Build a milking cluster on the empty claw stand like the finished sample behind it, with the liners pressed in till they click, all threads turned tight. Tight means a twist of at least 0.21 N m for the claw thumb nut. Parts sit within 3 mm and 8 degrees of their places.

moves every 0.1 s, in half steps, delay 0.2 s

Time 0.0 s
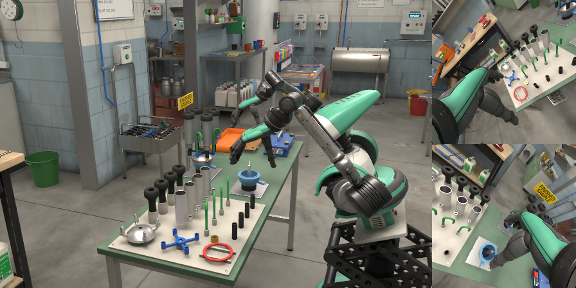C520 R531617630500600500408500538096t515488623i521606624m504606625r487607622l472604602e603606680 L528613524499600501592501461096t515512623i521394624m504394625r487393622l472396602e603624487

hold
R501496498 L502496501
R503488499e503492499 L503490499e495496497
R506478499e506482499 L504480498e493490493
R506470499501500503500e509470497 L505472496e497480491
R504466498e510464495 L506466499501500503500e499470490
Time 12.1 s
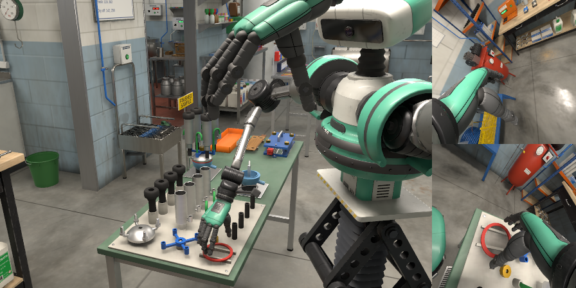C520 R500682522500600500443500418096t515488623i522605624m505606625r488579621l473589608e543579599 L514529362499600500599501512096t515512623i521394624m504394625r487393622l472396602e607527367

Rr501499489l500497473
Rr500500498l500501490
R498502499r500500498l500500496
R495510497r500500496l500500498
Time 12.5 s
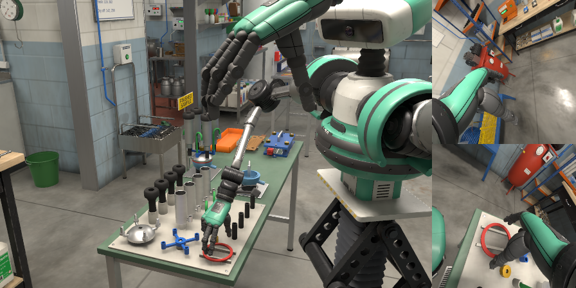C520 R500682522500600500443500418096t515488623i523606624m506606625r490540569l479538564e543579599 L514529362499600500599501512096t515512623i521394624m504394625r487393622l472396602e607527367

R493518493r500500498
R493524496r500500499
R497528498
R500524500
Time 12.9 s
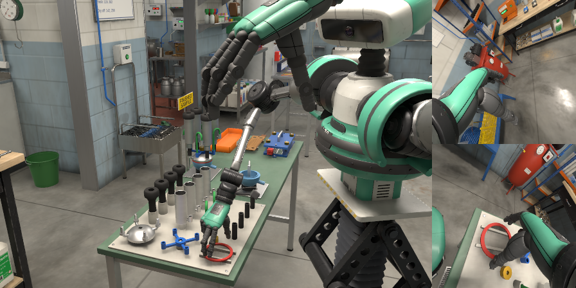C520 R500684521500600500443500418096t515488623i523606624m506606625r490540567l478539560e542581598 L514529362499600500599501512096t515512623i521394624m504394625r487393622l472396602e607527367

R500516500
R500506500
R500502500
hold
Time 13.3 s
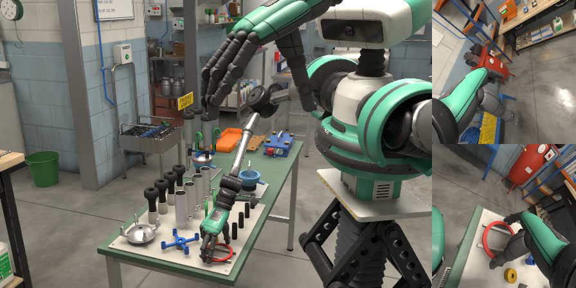C520 R499689521500600500443500418096t515488623i523606624m506606625r490540566l478539560e542584596 L514529362499600500599501512096t515512623i521394624m504394625r487393622l472396602e607527367

hold
Rt500503501i500494501m500497500
Rt500505501i500492501m500495500
Ri500493501m500495500
Rt500499500i501500500m500495500
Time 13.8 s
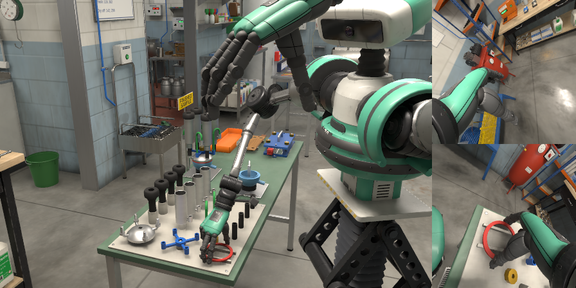C520 R499689521500600500443500418096t515489623i523602625m506605625r490540566l478539560e542584596 L514529362499600500599501512096t515512623i521394624m504394625r487393622l472396602e607527367

Rm500495500
Rm501500500
Rt500512503i500495501m500499500r500500499
Rt500518503i499493501m500496500r500500497l501500497
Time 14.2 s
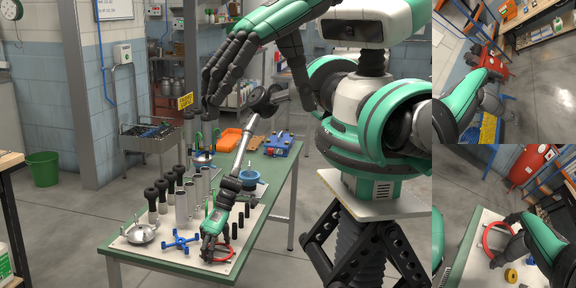C520 R499689521500600500443500418096t515487623i524601625m506599625r490540566l478539560e542584596 L514529362499600500599501512096t515512623i521394624m504394625r487393622l472396602e607527367

R502494501t500520503i499491501m500492500
R502474508500506500500t500517503i499490502r500500497
R502448518500514500500m500491501r500500497l501501497
R506424539500528500500r500500497e549460546
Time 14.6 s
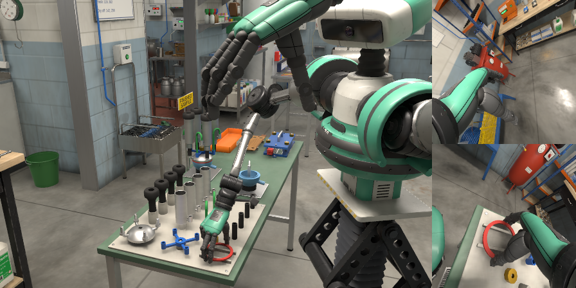C520 R499688521500600500442500418093t515492624i524600625m506601625r490540564l479539557e542584596 L514529362499600500599501512096t515512623i521394624m504394625r487393622l472396602e607527367

R510414561501542498500r500500497l500500498
R514410581501550498500r500500497l500500498
R518414593500554500500
R517420602500558500500
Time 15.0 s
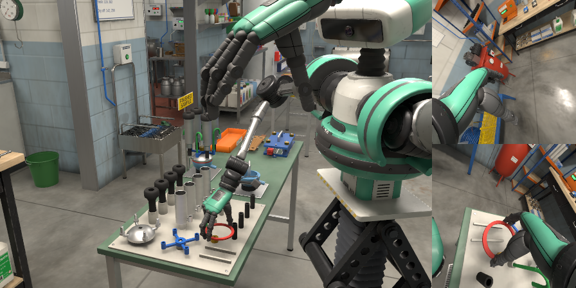C520 R501673531500600500425500434093t515491624i524599625m506600625r490540560l479540554e552576605 L514529362499600500599501512096t515512623i521394624m504394625r487393622l472396602e607527367

R519428607501560498500r500501498l500501498
R521438611501562498500
R523448615501562498500e596452510
R528462618501564498500t501517503r499501499l500501499
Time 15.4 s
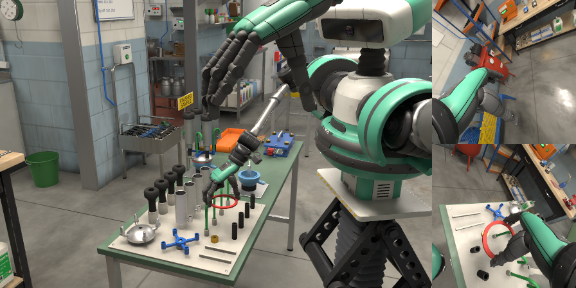C520 R505656553500600500405500470093t515491624i524599625m506600626r491540558l479540552e572564614 L514529362499600500599501512096t515512623i521394624m504394625r487393622l472396602e608527367

R530474619501566498500
R532482621501566498500
R531488622501566498500r500502499
R533494622501568498500e551488490
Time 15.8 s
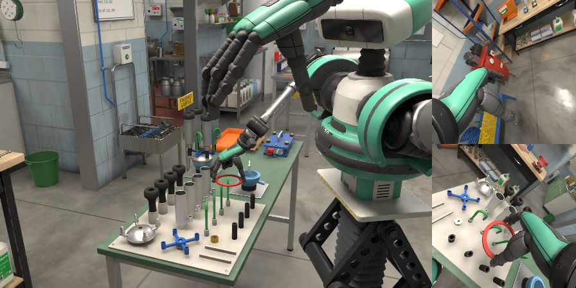C520 R510649577501600500401501517093t515491624i524599625m506600626r490541556l478542551e591555615 L514529362499600500599501512096t515512623i521394624m504394625r487393622l472396602e607527367

R535496618503568499500e544496491
R538496618503568499500e534496491
R541500617503570499500e523498494
R539504616503570499500e511502498
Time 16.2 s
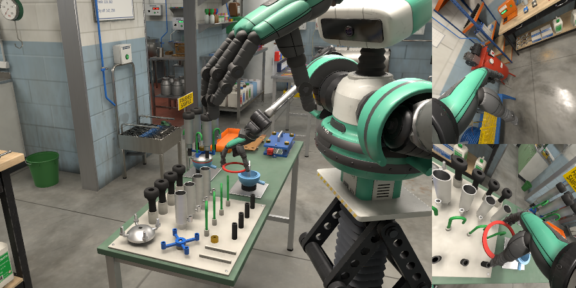C520 R518647603501600499421501561093t515491624i524599625m506600626r490543556l478542551e602551612 L514529362499600500599501512096t515512623i521394624m504394625r487393622l472396602e608527367

R540512614503568499500e502508501
R539524613502568501500e490514505
R539538609500568500500e470520509
R533554593501570498500e448528514
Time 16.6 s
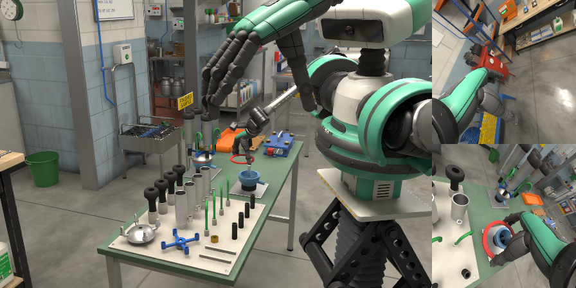C520 R526649627500600499461501592093t515491624i524599625m506600626r490543556l478542551e606551612 L514529362499600500599501512096t515512623i521394624m504394625r487393622l472396602e607527367

R529568573503572499500e435536515
R517574547503570499500
R509568527503562499500
R502544511503538499500
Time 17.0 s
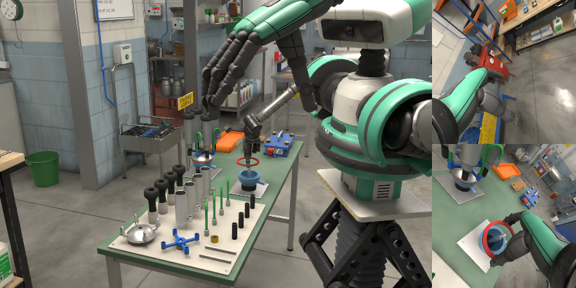C520 R533662645499600499512501599093t515491624i524599625m506600626r490543556l478542551e597557614 L514529362499600500599501512096t515512623i521394624m504394625r487393622l472396602e607528367

hold
hold
hold
hold
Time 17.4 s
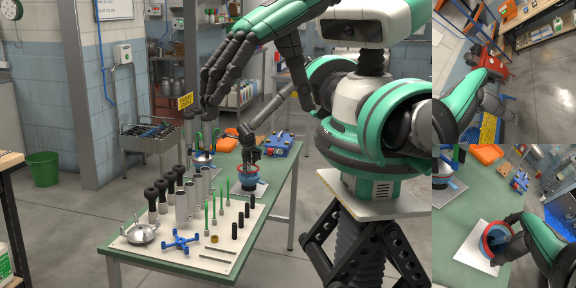C520 R533669648499600500535501594093t515491624i524599625m506600626r490543556l478542551e585561615 L513529362499600500599501512096t515512623i521394624m504394625r487393622l472396602e607527367

hold
R500504500
R500508500497500501500
R503510499
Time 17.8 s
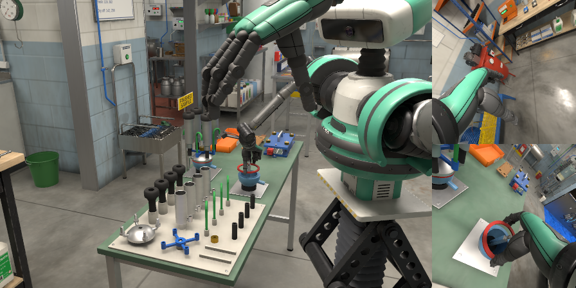C520 R533669647499600500534501594093t515491624i524599625m506600626r490543556l478542551e585561615 L514529362499600500599501512096t515512623i521394624m504394625r487393622l472396602e607527367

R503510499
R503508499499500502500
R503508499
R503510499497500501500
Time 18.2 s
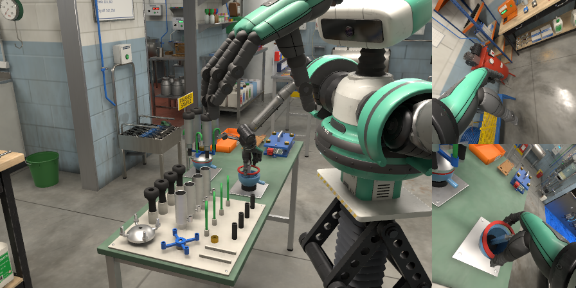C520 R534671647499600498534502594093t515491624i524599625m506600626r490543556l478542551e584562615 L514529362499600500599501512096t515512623i521394624m504394625r487393622l472396602e607527367

R500510500496500502500
R502510501
R502508501
R501508498
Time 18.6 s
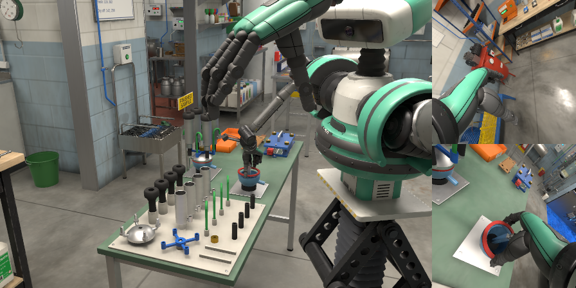C520 R534674647498600496534504594093t515491624i524599625m506600626r490543556l478542551e583562615 L514529362499600500599501512096t515512623i521394624m504394625r487393622l472396602e607527367

R501508498
R500508500
R499508502
R498506499
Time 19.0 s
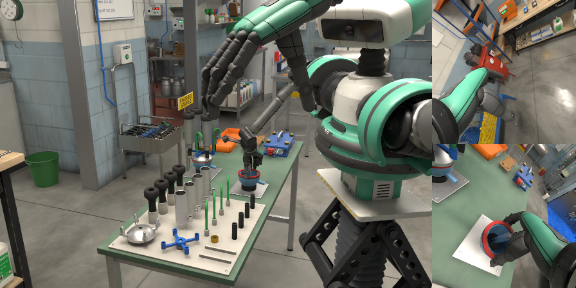C520 R534675647498600496534504594093t515491624i524599625m506600626r490543556l478542551e582562615 L514529362499600500599501512096t515512623i521394624m504394625r487393622l472396602e607527367

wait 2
Rt500508502i500495501m500496500
R500500500t500499500i500499500m500499500
Ri500501500m500501500
Rt500499500i500502500m500502500
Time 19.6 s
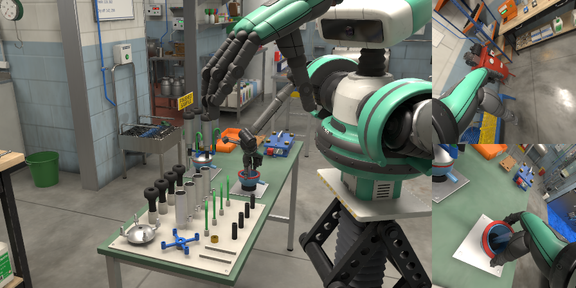C520 R534676647498600496534504594095t515490624i524600625m506600625r490543556l478542551e581563615 L514529362499600500599501512096t515512623i521394624m504394625r487393622l472396602e607527367

Rt500499500i500502500m500502500
Rt500498499i500502500m500503500
Ri500504499m500504500r500499504l500499503
Rr500499503
Rr500498506l501498506
Rr500499504l500499503
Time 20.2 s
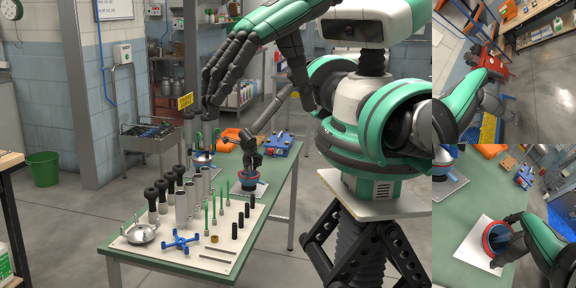C520 R534676647498600496534504594096t515488623i524605625m506604625r490542557l478541551e581563615 L514529362499600500599501512096t515512623i521394624m504394625r487393622l472396602e607527367

Rt500501501i499500500r500500504
Rr500500503l500500502
hold
Rr500500502
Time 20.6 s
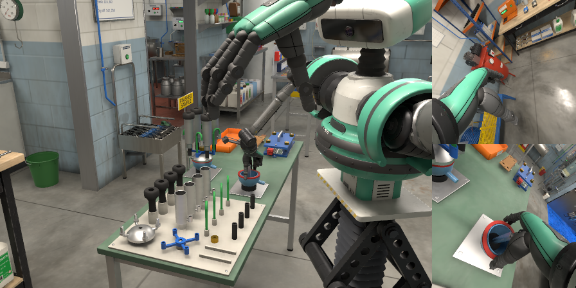C520 R534676647498600496534504594096t515487623i524606624m506606625r490541563l478540556e581563615 L514529362499600500599501512096t515512623i521394624m504394625r487393622l472396602e607527367

Rr500500502l501500502
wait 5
R500498500
R500496500
R500486500
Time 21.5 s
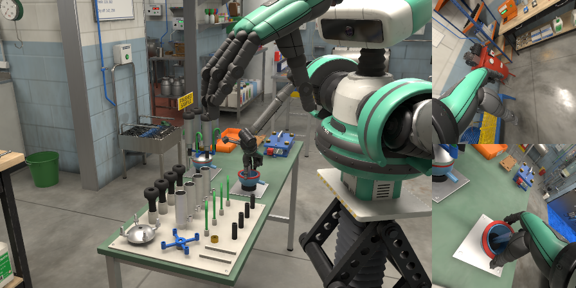C520 R534676647498600496534504594096t515488623i523606624m506606625r490541566l479539559e581563615 L514529362499600500599501512096t515512623i521394624m504394625r487393622l472396602e607527367

R500472500
R498450496500492500500
R492428490500478500500
R475420472500462500500
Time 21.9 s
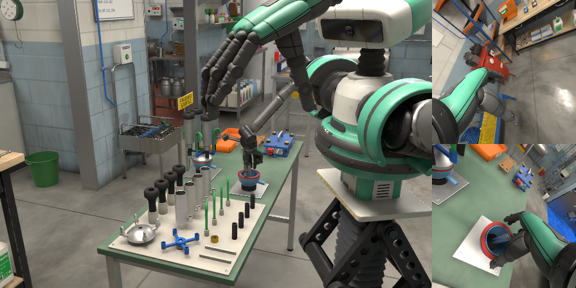C520 R534672647498600496534504594096t515488623i523606624m506606625r490541566l479539559e584562615 L514529362499600500599501512096t515512623i521394624m504394625r487393622l472396602e607527367

R451428447500450500500
R430446424503444499500
R417468411503446499500
R412484405502450501500e469516504
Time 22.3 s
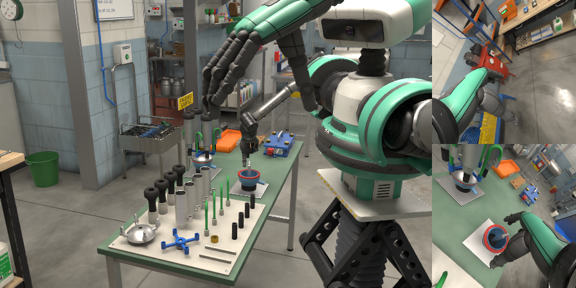C520 R527657640499600497506503600096t515488623i523606624m506606625r490541566l479539559e594557614 L514529362499600500599501512096t515512623i521394624m504394625r487393622l472396602e607527367

R407488404500452500500
R407488404499454502500
R409488405502456501500
R411486406502458501500
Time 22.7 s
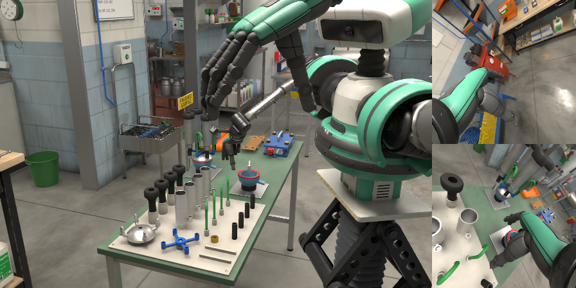C520 R509652620500600498470502595096t515488623i523606624m506606625r490541566l479539559e589558615 L514529362499600500599501512096t515512623i521394624m504394625r487393622l472396602e607528367

R409484405502458501500
R408486407499458502500
R408488407499458502500
R408488407502458501500
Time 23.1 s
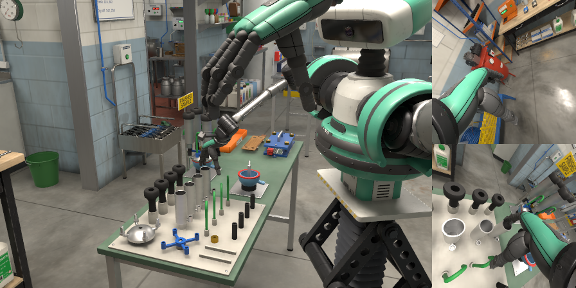C520 R490650600500600500442500581096t515488623i523606624m506606625r490541566l479539559e575562614 L514529362499600500599501512096t515512623i521394624m504394625r487393622l472396602e607527367

R409490405502460501500e416512472
R409496405502460501500e419512467
R408500407501460503500e419516459
R411514406500462500500e419518452
